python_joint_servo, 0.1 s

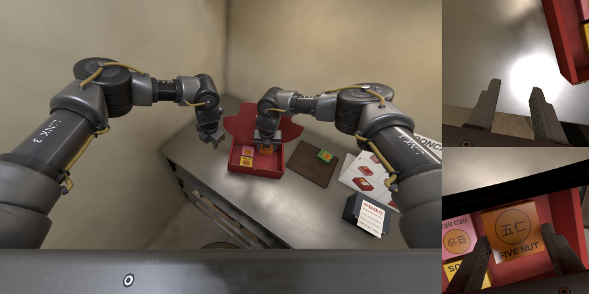R joints 79 16 -108 72 -73 -16 159, 587 -213 940, 12 -20 -97, -19 -97 17, 59. L joints 87 3 -109 78 -68 -7 123, 564 39 1001, 13 -2 -99, -67 -74 -7, 34. Torso joints 907. Base. Head 0 54. Camera 124 0 1593, 58 0 -81, 0 -100 0
right.servo_j([1.379, 0.276, -1.884, 1.262, -1.272, -0.276, 2.773])
right.gripper.move(0.059)
left.servo_j([1.512, 0.055, -1.896, 1.362, -1.181, -0.114, 2.145])
left.gripper.move(0.034)
torso.move(0.907)
base.move(0.000, 0.000, 0.000)
head.move(-0.001, 0.950)

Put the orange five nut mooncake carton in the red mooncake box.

right.servo_j([1.379, 0.277, -1.884, 1.264, -1.271, -0.277, 2.770])
right.gripper.move(0.051)
left.servo_j([1.512, 0.057, -1.896, 1.360, -1.180, -0.114, 2.142])
head.move(0.002, 0.949)
